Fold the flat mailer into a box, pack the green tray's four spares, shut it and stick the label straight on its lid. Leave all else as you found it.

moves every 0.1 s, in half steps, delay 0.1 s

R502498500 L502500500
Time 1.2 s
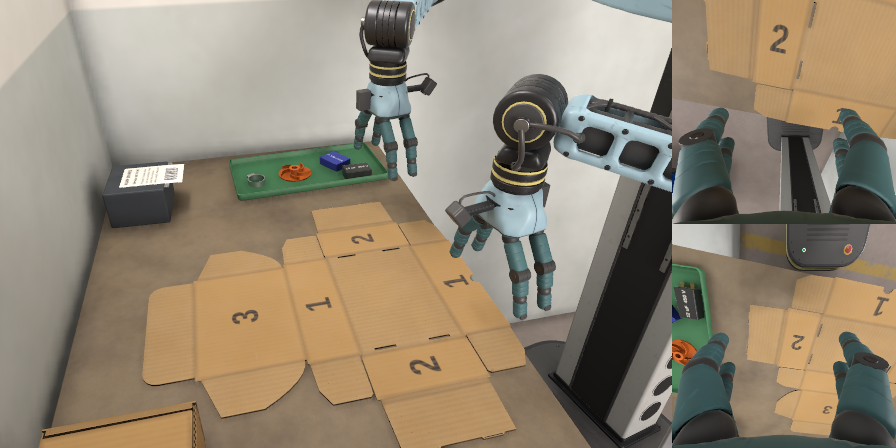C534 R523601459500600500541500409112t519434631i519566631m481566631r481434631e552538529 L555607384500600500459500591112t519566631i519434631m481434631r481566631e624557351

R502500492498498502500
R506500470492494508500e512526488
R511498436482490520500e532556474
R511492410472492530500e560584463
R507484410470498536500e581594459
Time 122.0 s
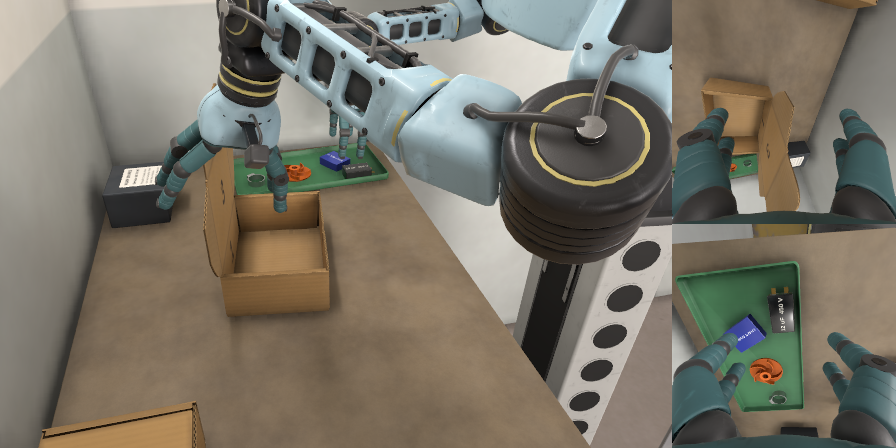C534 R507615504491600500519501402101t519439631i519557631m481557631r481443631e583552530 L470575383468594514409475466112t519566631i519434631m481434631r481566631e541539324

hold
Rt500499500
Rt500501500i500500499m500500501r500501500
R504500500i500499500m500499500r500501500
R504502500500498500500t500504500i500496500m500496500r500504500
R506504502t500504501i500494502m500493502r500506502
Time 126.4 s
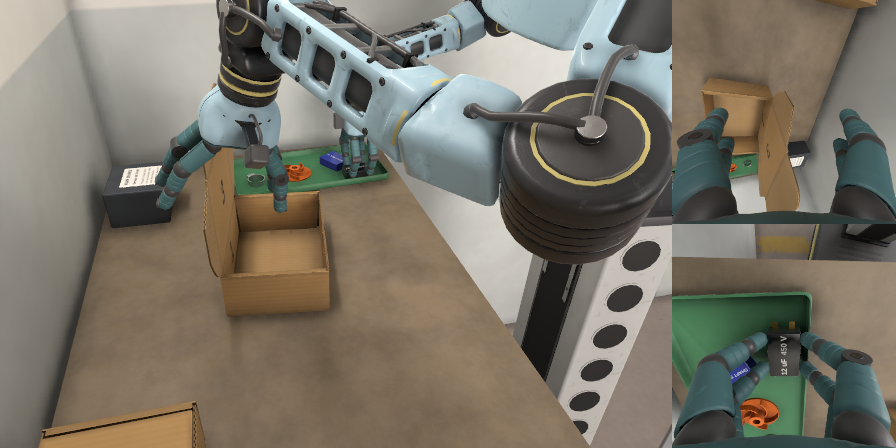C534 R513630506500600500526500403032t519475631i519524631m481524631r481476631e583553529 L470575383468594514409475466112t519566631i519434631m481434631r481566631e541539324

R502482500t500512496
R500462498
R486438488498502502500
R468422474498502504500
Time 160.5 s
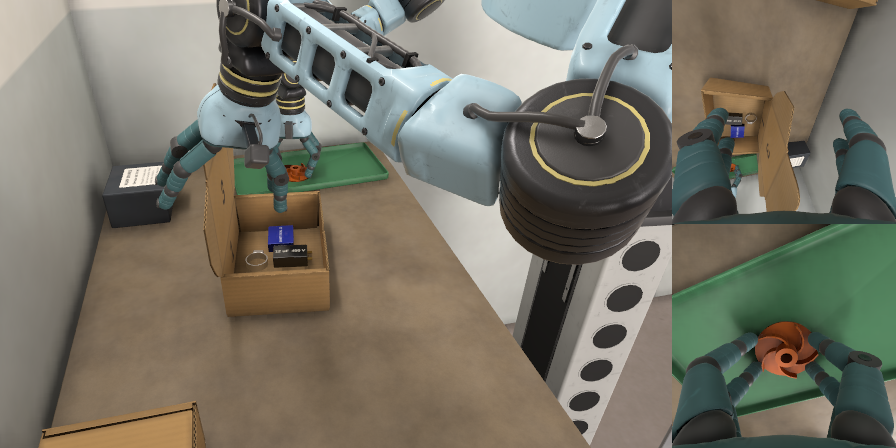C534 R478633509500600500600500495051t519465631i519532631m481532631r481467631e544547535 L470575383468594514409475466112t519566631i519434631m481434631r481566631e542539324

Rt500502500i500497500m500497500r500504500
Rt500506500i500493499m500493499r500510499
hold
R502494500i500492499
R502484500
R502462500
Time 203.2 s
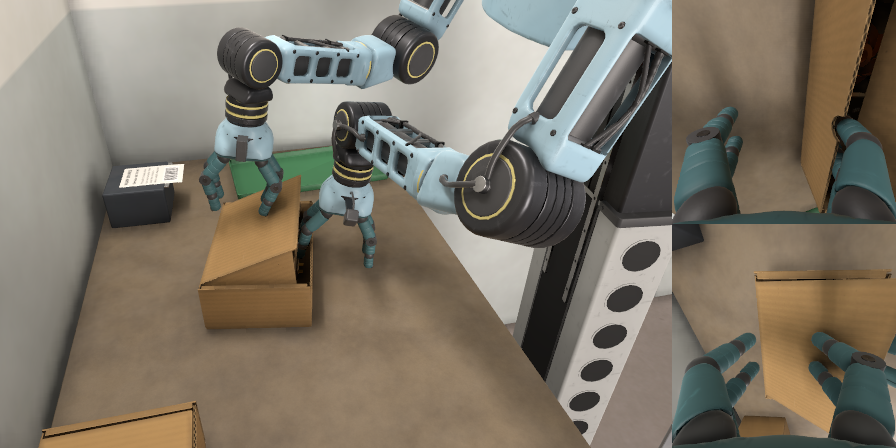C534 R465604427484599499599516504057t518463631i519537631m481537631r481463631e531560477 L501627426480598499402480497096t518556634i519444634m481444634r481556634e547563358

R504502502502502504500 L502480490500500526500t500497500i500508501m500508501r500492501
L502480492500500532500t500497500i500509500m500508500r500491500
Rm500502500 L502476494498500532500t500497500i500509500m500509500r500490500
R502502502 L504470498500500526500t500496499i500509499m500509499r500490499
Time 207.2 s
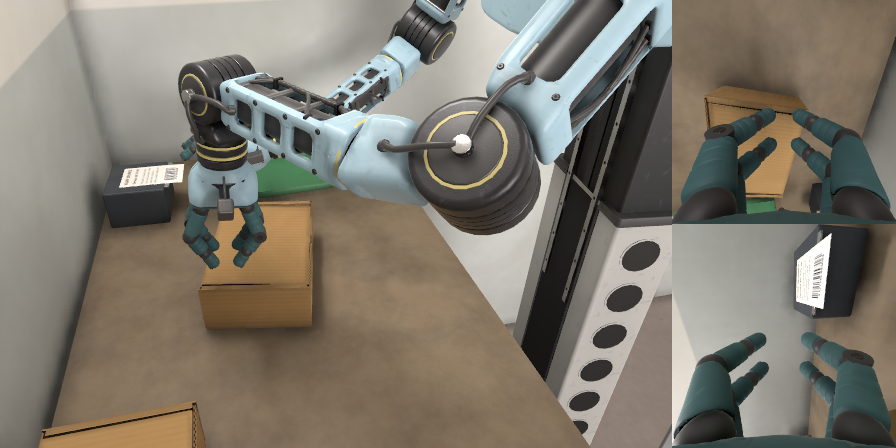C534 R437605461403519483518598503035t518474631i519526631m481526631r481474631e545562514 L465602391491600500403491479017t518517631i519483631m481484631r481516631e532548345

R491554594
R495552572
R493538544
R496522522
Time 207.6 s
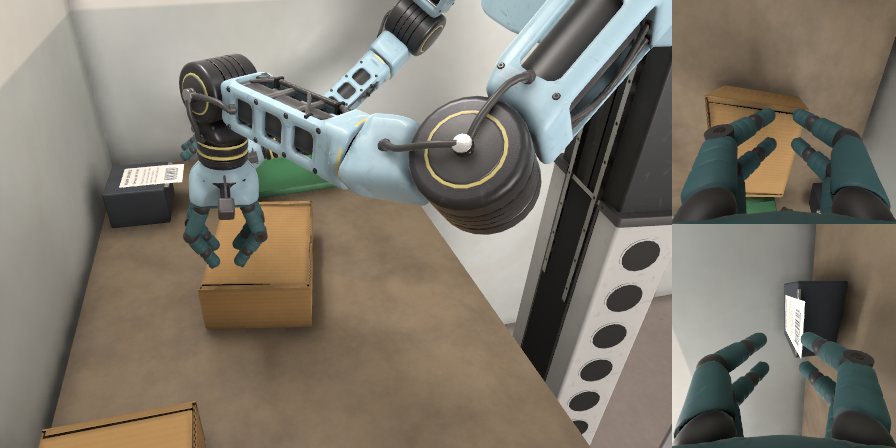C534 R433613476403517481516599503035t518475631i519525631m481525631r481475631e541559517 L466602391491600500403491480017t518517631i519483631m481484631r481516631e532548345

hold
L502498500
hold
hold
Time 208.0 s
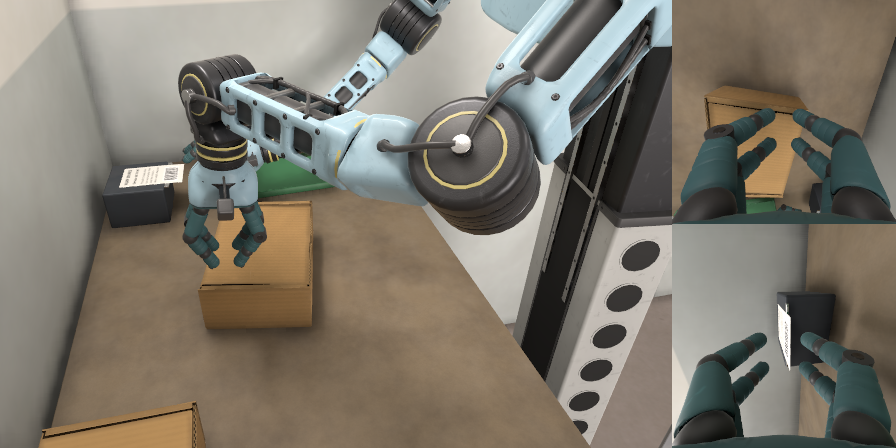C534 R433616479403517481517599503035t518475631i519525631m481525631r481475631e539558517 L466602391491600500403491479017t518517631i519483631m481484631r481516631e532548345

R500500498t500501500i500499500m500499500r500501500
R496504498i500499500m500500501
R490506496t500504499i500494499m500495499r500506499
R484508494t500505500i500496500m500496500r500504500
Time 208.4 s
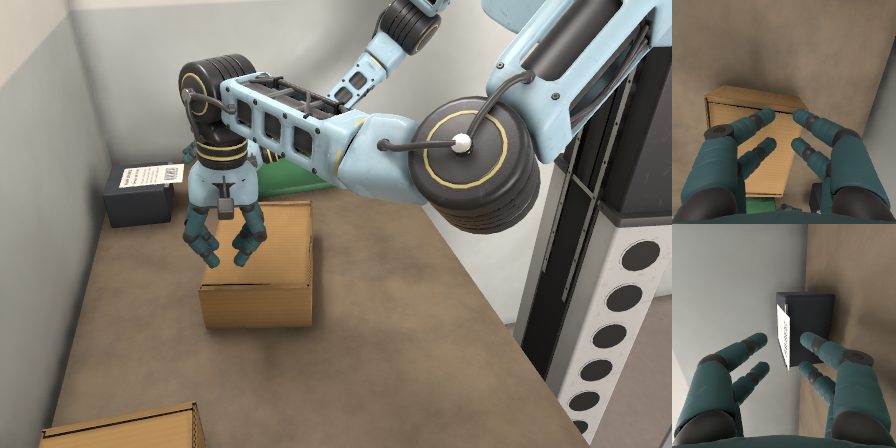C534 R432616479403517481517599503033t518475631i519525631m481525631r481475631e539559517 L466602391491600500403491480017t518517631i519483631m481484631r481516631e532548345

R480506492t500503499i500496499m500496499r500504499
R478506494t500506499i500492498m500491498r500508498
R476502494t500501500i500499500m500499500r500501500
R478502496t500504500i500495499m500494499r500506499
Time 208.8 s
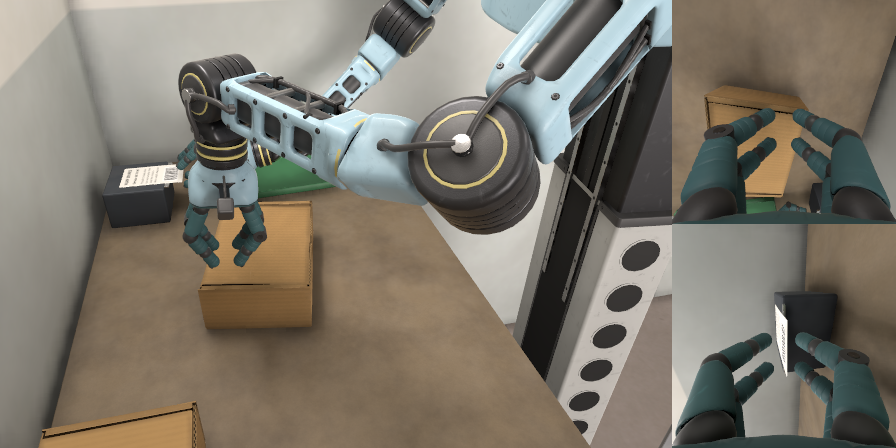C534 R429618478403517481517599503021t518481630i519518630m481518630r481482630e535558513 L465602391491600500403491480017t518517631i519483631m481484631r481516631e532548345

R482500496t500499501i500501501m500500501r500499501
R486500498t500504499i500494499m500494499r500506499
Rt500501500i500500501m500499500r500500501
R498498498t500505498i500493498m500493498r500507498
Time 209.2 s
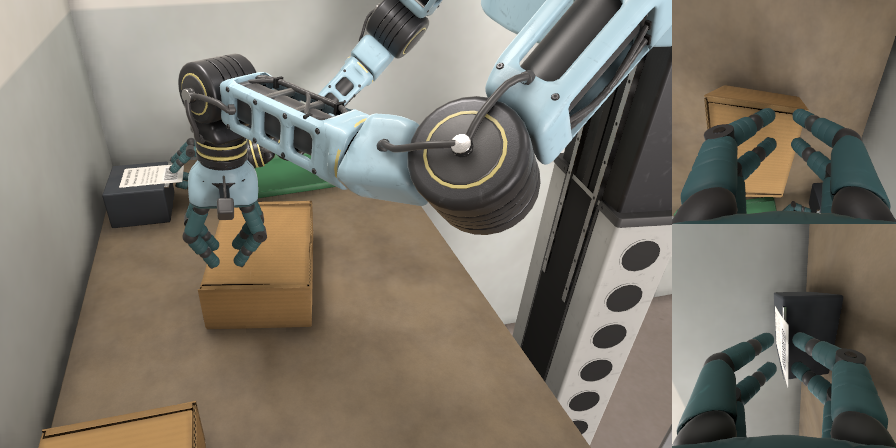C534 R425618477403517481517599503016t518483630i519516630m481515630r481485630e532558510 L465602391491600500403491480017t518517631i519483631m481484631r481516631e532548345

Rt500500501i500500501m500499500r500501500
Rt500499501i500502501m500503501r500498501
Rt500501500i500499500m500499500r500501500
Rt500503500i500498501m500500501r500501501
Rt500502499i500497499m500497499r500502499
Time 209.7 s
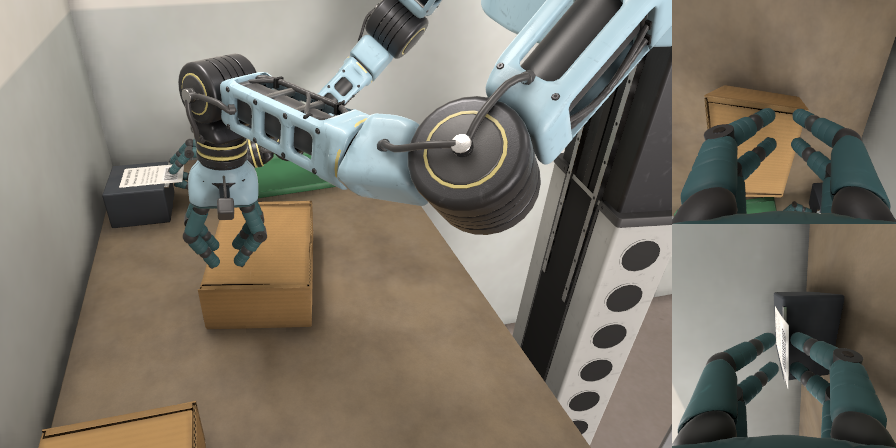C534 R425618477403517481517599503015t518484631i519515630m481514630r481486630e531558510 L466602391491600500403491480017t518517631i519483631m481484631r481516631e532548345

Rt500505498i500492497m500492497r500508497
Rt500500501i500499500m500499500r500501500
Rt500503499i500494498m500495498r500505498
Rt500499502i500503503m500504503r500496503
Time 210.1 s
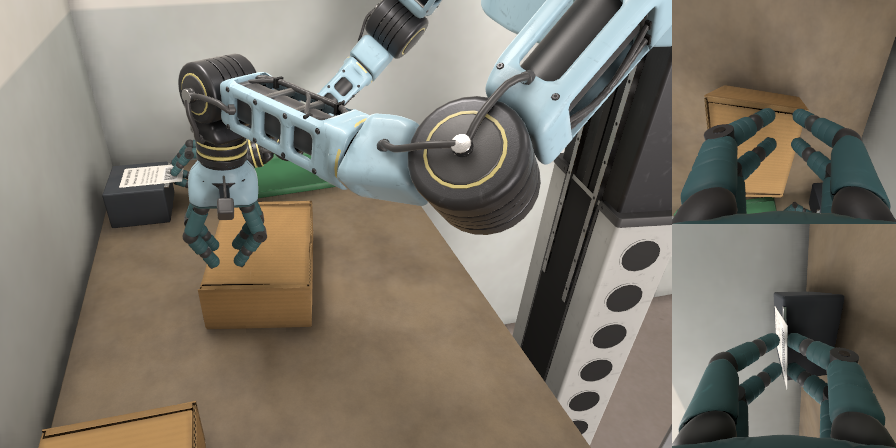C534 R425618477403517481517599503005t518488629i519509629m481509628r481491629e531558510 L466602391491600500403491480017t518517631i519483631m481484631r481516631e532548345

Rt500501500i500498500m500499500r500501500
R502498500t500501501i500502502m500501502r500499502
Rt500502499i500497499m500497499r500503499
Rt500501500i500501501m500500501r500500501
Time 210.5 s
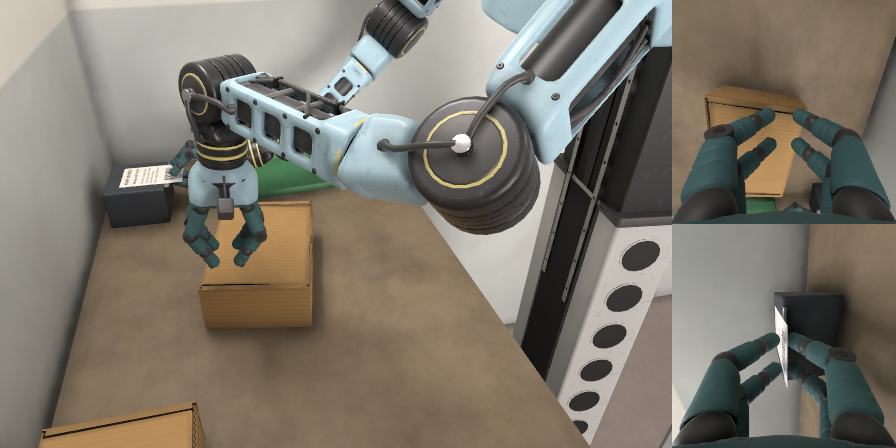C534 R425618477403517481517599503005t518489630i519509630m481510630r481490630e531558510 L466602391491600500403491480017t518517631i519483631m481484631r481516631e532548345

Rt500502499i500496499m500497499r500503499
Rt500502501i500498501m500498501r500502501
Rt500503501i500497501r500503501
Ri500497501m500498501
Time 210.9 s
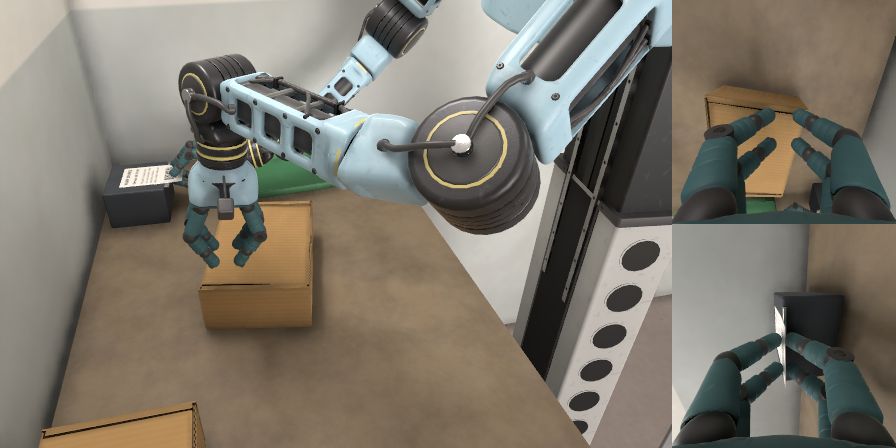C534 R425618477403517481517599503001t518491630i519508630m481508630r481492630e531558510 L466602391491600500403491480017t518517631i519483631m481484631r481516631e532548345

Rt500504500m500497500r500499500
Rt500502499i500496498m500497499r500504498
Rt500506497i500490495m500491496r500510495
Rt500509495i500485491m500487493r500516492
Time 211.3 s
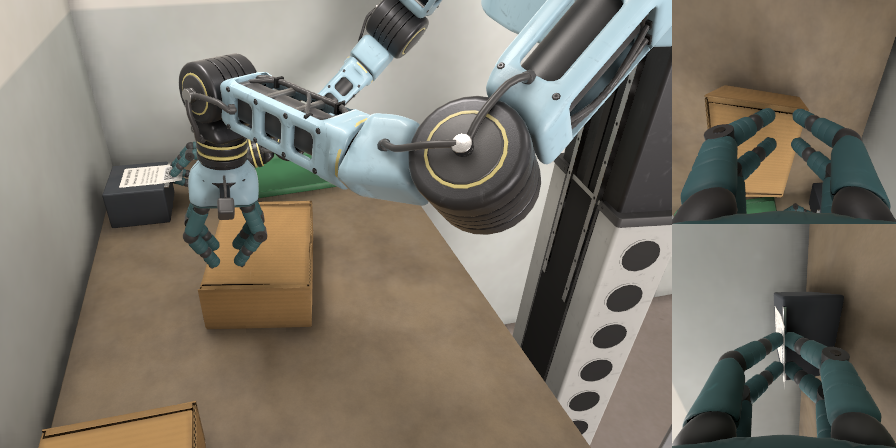C534 R425618477403517481517599503000t518493631i519507632m481507631r481492631e531558510 L466602391491600500403491480017t518517631i519483631m481484631r481516631e532548345

Rt500509495i500485492m500486493
R508492500m500487493
R514484502500500502500
R524462504500500506500
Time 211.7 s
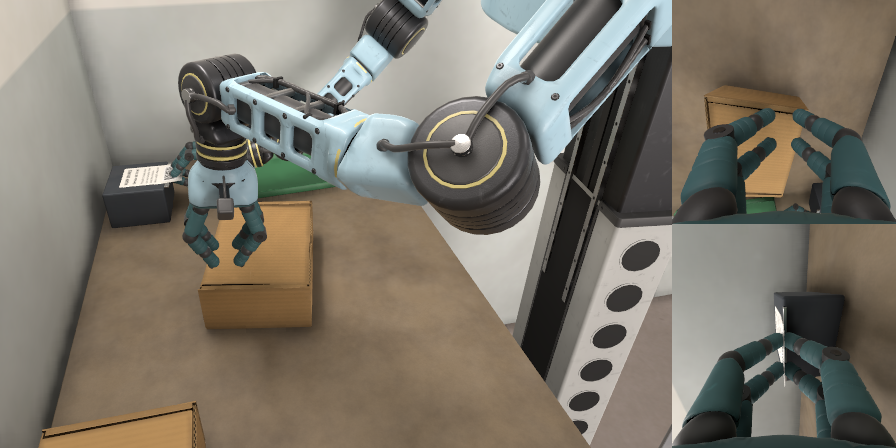C534 R425618477403517481517599503000t518494630i519505630m481506630r481494630e532558510 L465602391491600500403491480017t518517631i519483631m481484631r481516631e532548345

R532438502498500510500
R546418491498502510500
R560412475498504508500
R583430455500506504500
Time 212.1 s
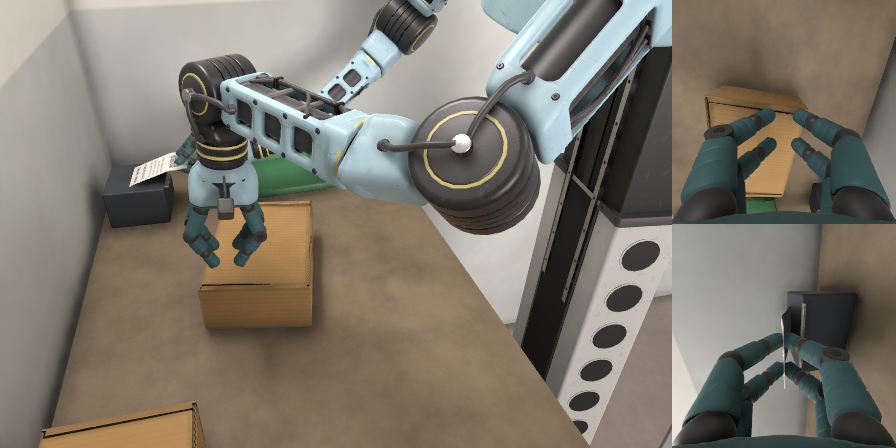C534 R429610477403514481514599502000t518493630i519505630m481506630r481494630e538558517 L466602391491600500403491480017t518517631i519483631m481484631r481516631e532548345

R599454439500506502500
R611476427500508500500
R615486423500508498500
R617490421500508498500
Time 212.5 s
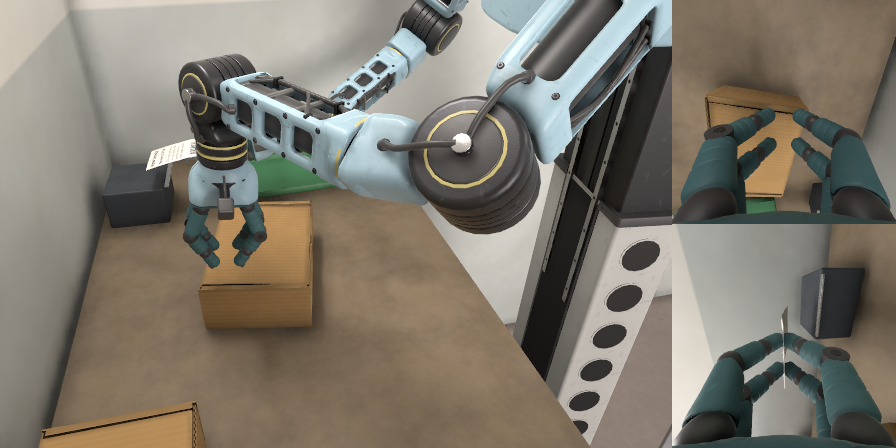C534 R444601469402513485513599502000t518493630i519505630m481506630r481494630e551560521 L466602391491600500403491479017t518517631i519483631m481484631r481516631e532548345

R617492421500508498500
R617492421500508498500
R617490421500510496500
R617490421500510496500
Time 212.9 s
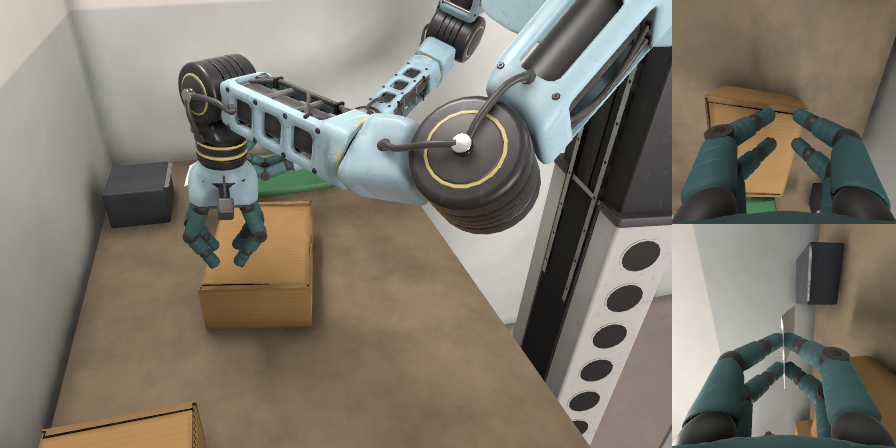C534 R463600456402515489515599501000t518493630i519505630m481506630r481494630e562564517 L466602391491600500403491480017t518517631i519483631m481484631r481516631e532548345

R613492419500510496500
R593496407500508494500
R565502393502506490500
R525508382502504486500
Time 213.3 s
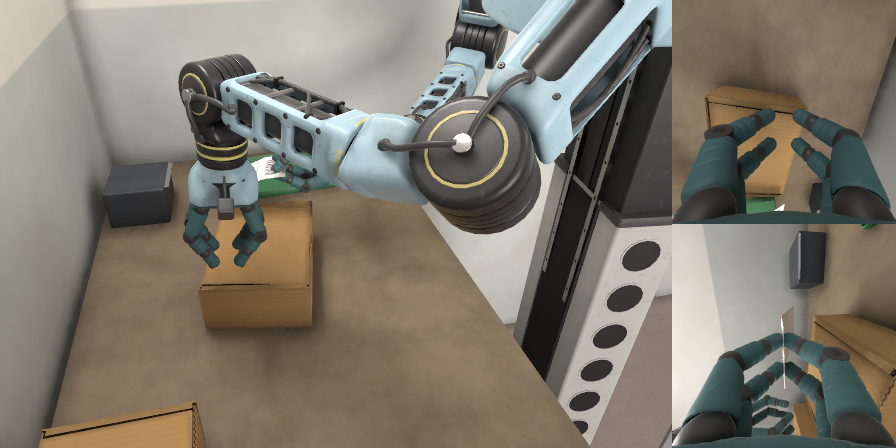C534 R481599443402518495518598501000t518493630i519505630m481506630r481494630e572566509 L466602391491600500403491480017t518517631i519483631m481484631r481516631e532548345

R493512384500500482500
R479510400500500484500
R479508426500498486500
R489504456
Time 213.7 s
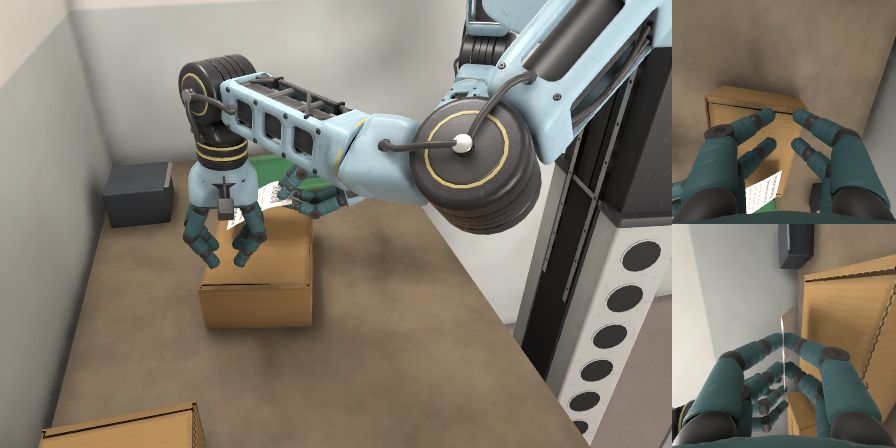C534 R483601425403526497526597501000t518493630i519505630m481506630r481494630e572569492 L465602391491600500403491479017t518517631i519483631m481484631r481516631e532548345

hold
hold
hold
hold
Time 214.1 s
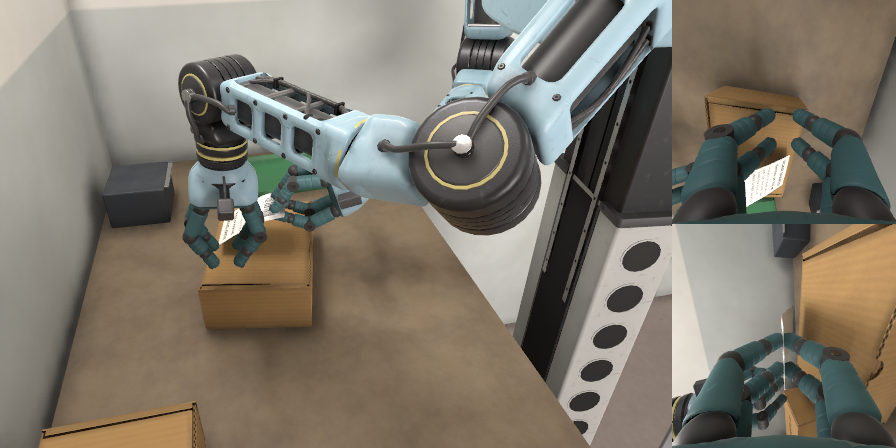C534 R481602419404529496529596502000t518493630i519505630m481506630r481494630e570569486 L466602391491600500403491480017t518517631i519483631m481484631r481516631e532548345

hold
hold
R502500502
R502500504
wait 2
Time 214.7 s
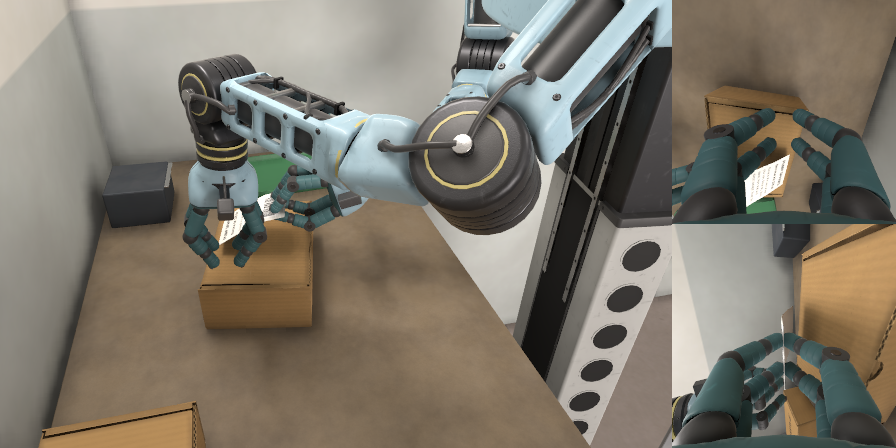C534 R481602419405529496529596502000t518493630i519505630m481506630r481494630e570569487 L466602391491600500403491479017t518517631i519483631m481484631r481516631e532548345

hold
hold
R506506502500502496500 L500500518500504498500i500501500
R508514502500504492500 L496504538500506498500
R510524502500502484500 L491506570498512496500t500496499i500506498m500505498r500495498
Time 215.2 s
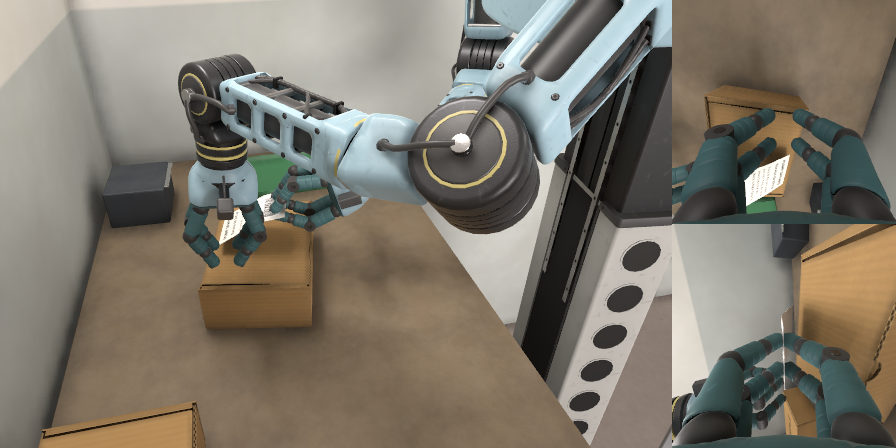C534 R481602419405530497530595501000t518493630i519505630m481506630r481494630e570569487 L465602392491600500402492480017t518517631i519483631m481484631r481516631e532548345

R510530502500502476500 L489510594498516494500t500498500i500502500m500502500r500498500
R512532500500500472500 L487512612498520494500t500497499i500504499m500504499r500496499
R512530500500500470500 L489518618498522494500t500500501i500500501m500500501r500500501
R510528502500500472500 L497540600500518494500t500498499i500504499m500503499r500497499
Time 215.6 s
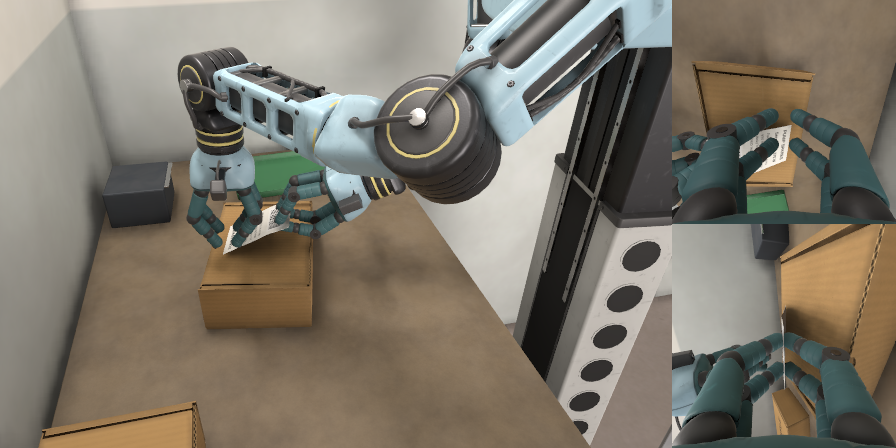C534 R483607419409542498542591501000t518493630i519505630m481506630r481494630e572569485 L463604407495600500401495489011t518514630i519487630m481487630r481513630e526548356

R508526502500500474500 L507560576500514496500t500501501i500499501m500498501r500502501
R506518500500500482500 L511562544t500500501m500499501r500501501
L510548520t500501501
Rt500508497m500486492 L506530504
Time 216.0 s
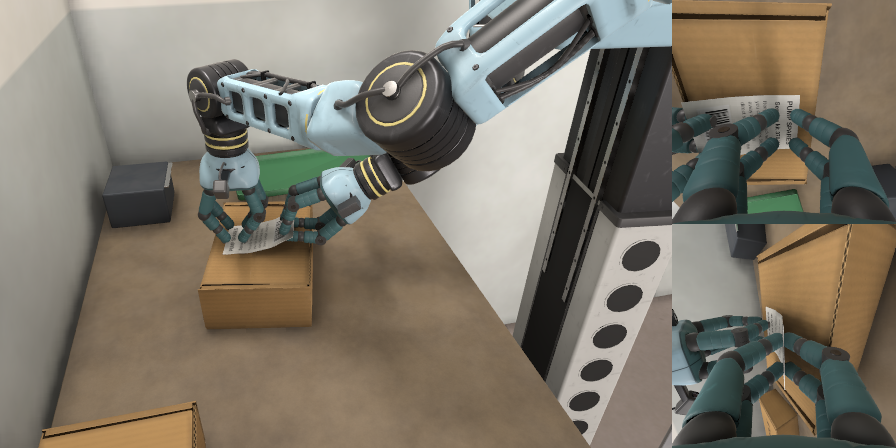C534 R484612420416554498554584502000t518493630i519505630m481506630r481494630e573569483 L463613419498600499400498497011t518514631i519487631m481486631r481514631e523546370

Rt500506498i500490495m500489495r500511495 L504516500
Rt500502499i500496498m500496498r500504498 L504514500
Rt500499500i500501500m500501500r500499500
Rt500497500i500503500m500503500r500497500 Li500499500
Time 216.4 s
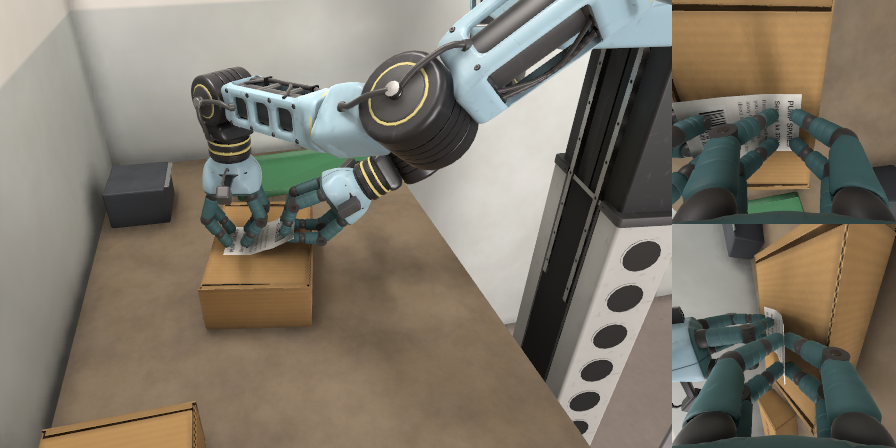C534 R484612420416555498555584502000t518493630i519506630m481506630r481493630e573569483 L464615419497600500400497497011t518514631i519487631m481486631r481514631e523547371

Rt500495500i500505500m500505500r500495500 Lt501500500
Rt500492500i500509500m500509500r500492500
Rt500494500m500509500
Ri500505500m500508500
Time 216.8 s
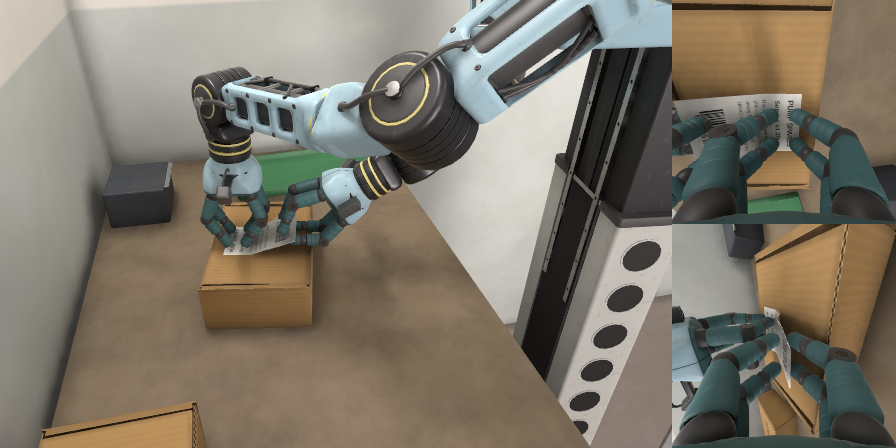C534 R484612420416555498555584502010t518486630i519512631m481512631r481488630e572569483 L464615419497600500400497497011t519514631i519487631m481487631r481514631e523547371

Rm500506500 Lm500499501r500500501
R508498500 L504512498i500499501
R512496500
R520496500m500501500
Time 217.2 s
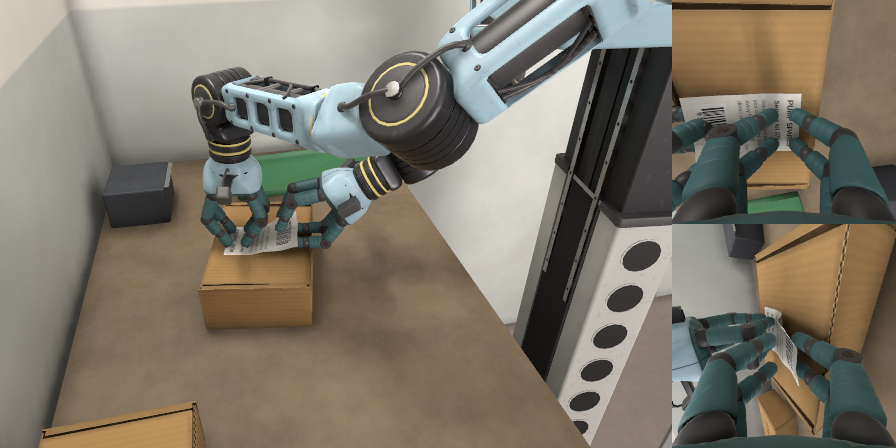C534 R484612420416554498554584502015t518484630i519516631m481518631r481485630e572569483 L464615419497600500400497497011t519514631i519486631m481486631r481513631e523547371

R526496500 Li500499501m500499501
R534496500m500499500 Lt500500501
R540496498t500500501r500500501
R546496499m500498499 Lt499501501r500502501
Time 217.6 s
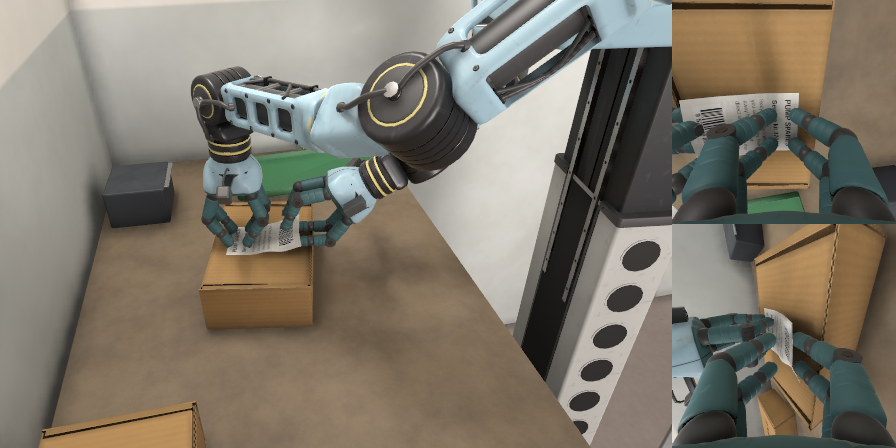C534 R487612420416554499554584502015t518484630i519516631m481518632r481484630e574569484 L464615420498600500400498497012t519513631i519484631m481485631r481512631e523547371

R546496499 Lt499501500
R546496499m500498499 Li500502500r500501500
R544494501 Li500503500m500502500
R540494500
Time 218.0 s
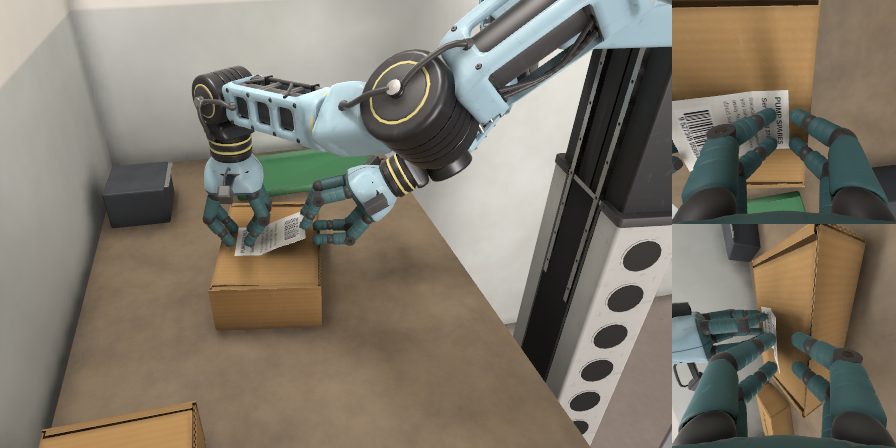C534 R495611420416554498554584502015t518484631i519516631m481516631r481484631e578568485 L464614420498600500400498497013t518514631i519484631m481485631r481514631e523547372

R536494500 Lr500501500
R524494500 Li500503500
Lm500502500
Lt501500500
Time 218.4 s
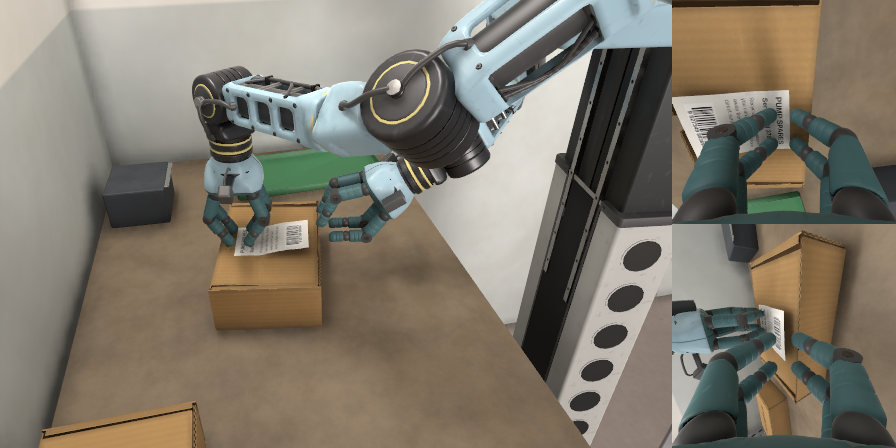C534 R500610420416554498554584502015t518484631i519516631m481516631r481484631e582567487 L464614420498600500400498497013t518514631i519485631m481486631r481514631e523547371

Li500503500
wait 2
Li500503500
R498502500 Li500504500
R496502500 Lm500502500r500499499
R494502498 Lt499500499
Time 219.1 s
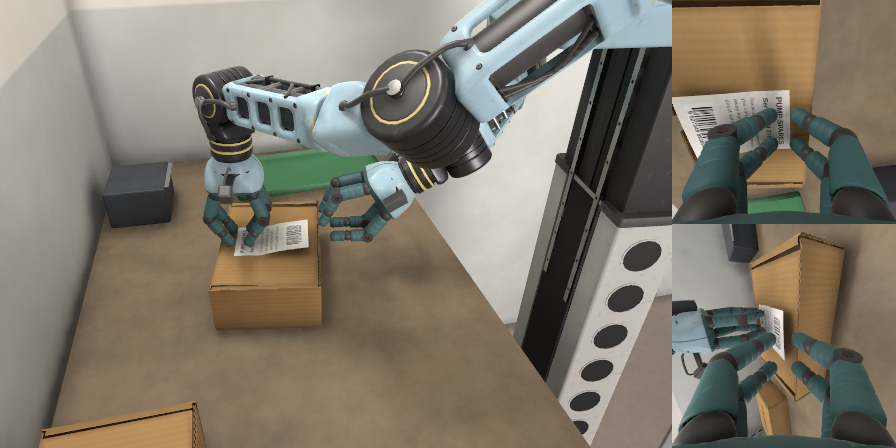C534 R500610420416554498554584502015t518484631i519516631m481516631r481484631e582567487 L464614420498600500400498497012t519514631i519485631m481486631r481515631e523547371

hold
R496502500
Lt500500501r500500501
hold
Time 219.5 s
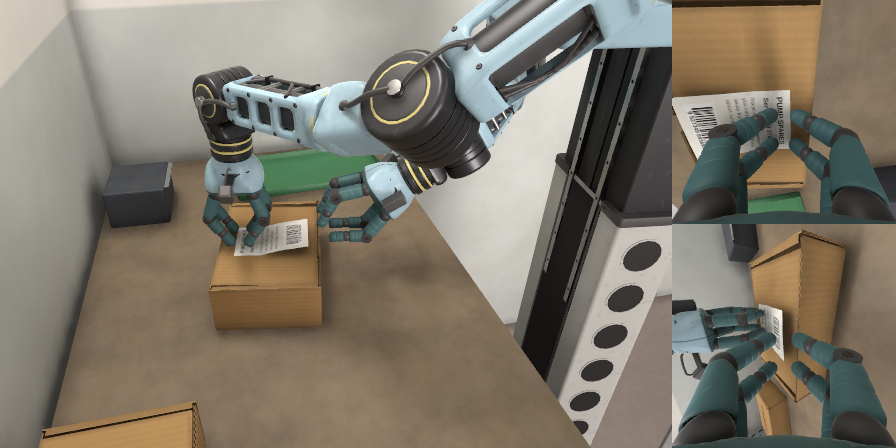C534 R500610420416554498554584502015t518484631i519516631m481516631r481484631e582567487 L465615420498600500400498497012t518514630i519486631m481486631r481513630e523547372

hold
R504488500t500499500i500501500m500501500r500499500 L508500496500498502500
R510472500t500497500i500503500m500503500r500497500 L522486494500492502500t500503500i500501500m500499500r500503500
R520450500 L544480495500476502500m500498500r500504500
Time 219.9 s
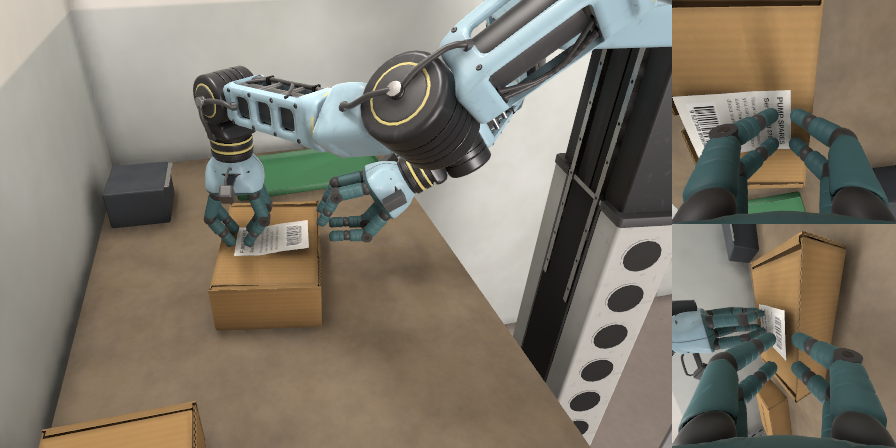C534 R500609420416554498554584502016t518484631i519516631m481516631r481484631e582567487 L465614419498600499400498497010t518514631i519488631m481487631r481514631e523547371

R528434500t500497499i500503500m500503500r500497499 L564476499502456502500t500505500i500495500m500494500r500506500
R532436500t500498500r500498500 L576484501502440500500i500494500r500504500e548542471
R526448500t500499500 L576496501502434500500i500494500m500495500
R514470502r500499500 L558514501502446500500
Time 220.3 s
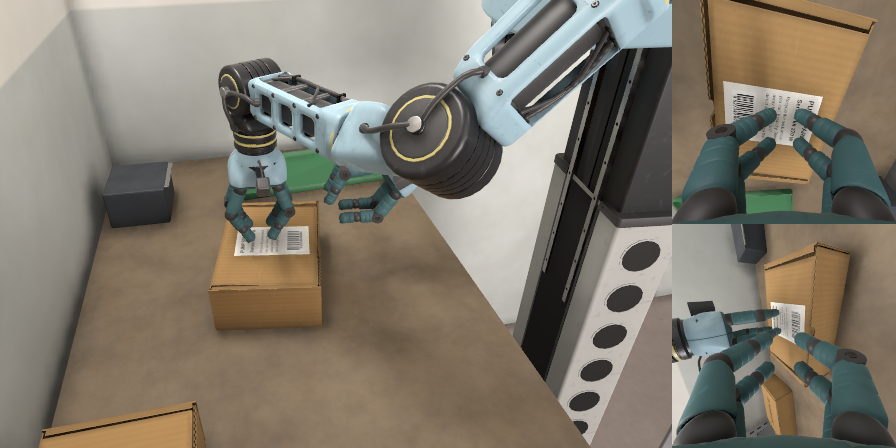C534 R504599420416555498555584502022t518481631i519519631m481519631r481481631e586566488 L474611419497600500404497473019t518519631i519484631m481482631r481519631e528552365

L538528500500462500500
L518532500
R500498500 L510526500
hold
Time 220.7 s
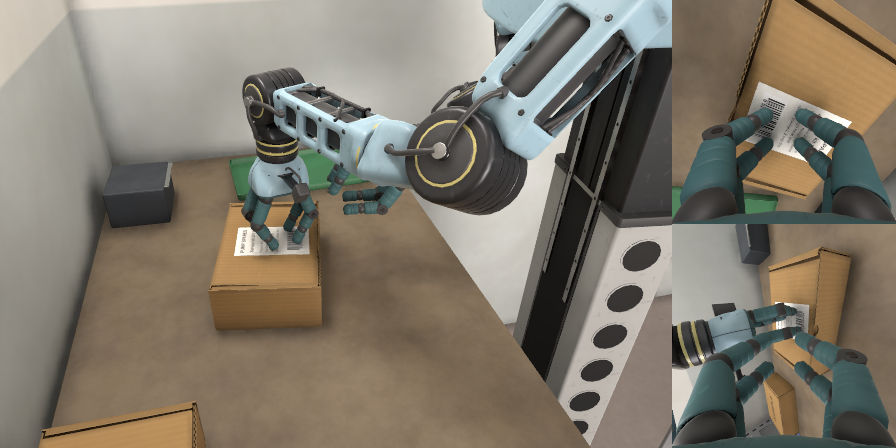C534 R505597420416555498555584502023t518480631i519519631m481520631r481480631e587566488 L480615419497600500412497453022t518519631i519481631m481480631r481519631e534557364

L504510500i500499500
L504494500500500498500
R500500500 L502472494i500498500
L498442474t500499499
